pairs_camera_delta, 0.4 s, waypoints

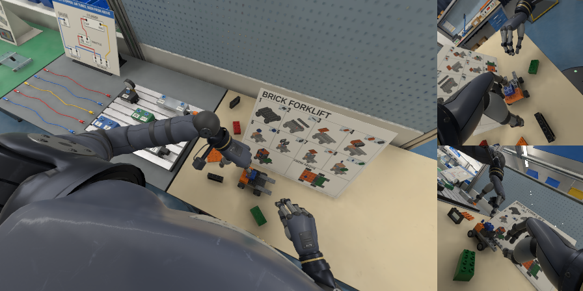R 200 205 556, -11 -23 97, -13 -96 -24, 16, tips 15 31 124, 24 63 125, 6 63 126, -9 40 66, -21 39 60. L 59 84 602, -1 49 87, -94 -30 16, 58, tips 15 3 125, 15 -96 126, 6 -44 74, -10 -40 66, -21 -39 60. Base. Head 25 62. Camera 1493, 0 -47 -88

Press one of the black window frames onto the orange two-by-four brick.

R: position x=+0 y=+0 z=+0 thumb thumb_x=+0 thumb_y=+0 thumb_z=+0 index index_x=+0 index_y=+0 index_z=+0 middle middle_x=+0 middle_y=+0 middle_z=+0 ring ring_x=+0 ring_y=+0 ring_z=+0 little little_x=+0 little_y=+0 little_z=+0 | L: position x=-65 y=+14 z=+28 rotation rx=+1.3 ry=-0.6 rz=-2.0 grip=-26 thumb thumb_x=+0 thumb_y=-20 thumb_z=+1 index index_x=+1 index_y=+19 index_z=+1 middle middle_x=+0 middle_y=+0 middle_z=-3 ring ring_x=+0 ring_y=+0 ring_z=-3 little little_x=+0 little_y=+0 little_z=-3 | base forward=+0 left=+0 turn_left=+0.0 | head pan=-0.1 tilt=+0.0
